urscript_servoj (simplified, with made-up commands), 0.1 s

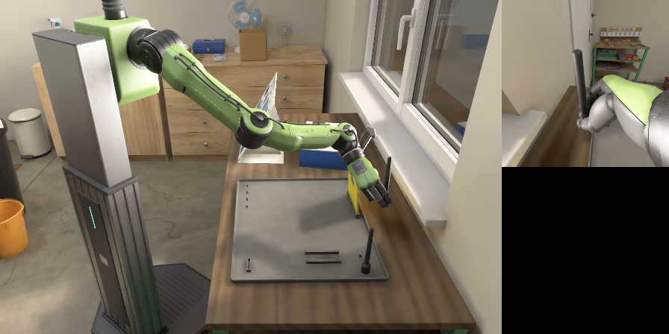R joints 11 55 55 -79 139, 334 -770 154, 24 -52 -82, -83 -55 10, 18, tips 15 29 124, 24 61 125, 7 63 125, -10 41 58. Torso joints 786. Base. Camera -654 -1110 825, 66 57 -49, 64 -77 -2
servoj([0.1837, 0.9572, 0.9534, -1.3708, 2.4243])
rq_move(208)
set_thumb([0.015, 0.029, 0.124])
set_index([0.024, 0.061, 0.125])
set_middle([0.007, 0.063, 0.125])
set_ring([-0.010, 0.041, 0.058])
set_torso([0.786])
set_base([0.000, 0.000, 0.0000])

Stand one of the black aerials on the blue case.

servoj([0.2195, 0.9557, 0.9441, -1.3103, 2.3479])
rq_move(246)
set_thumb([0.016, 0.045, 0.120])
set_index([0.022, 0.054, 0.123])
set_middle([0.006, 0.055, 0.122])
set_ring([-0.010, 0.042, 0.057])
set_base([0.000, 0.000, 0.0003])
